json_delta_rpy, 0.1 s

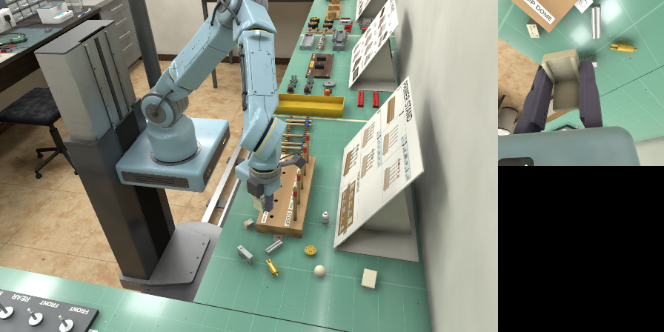R 436 -314 130, 0 0 -100, 86 -52 0, 29. Base. Camera 587 -936 743, -23 76 -61, 97 23 -7

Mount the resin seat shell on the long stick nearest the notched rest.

{"arm": {"position": {"x": 5.7, "y": 25.3, "z": 7.9}, "rotation": {"roll": 0.0, "pitch": 0.2, "yaw": 3.3}, "grip": 0.00}}
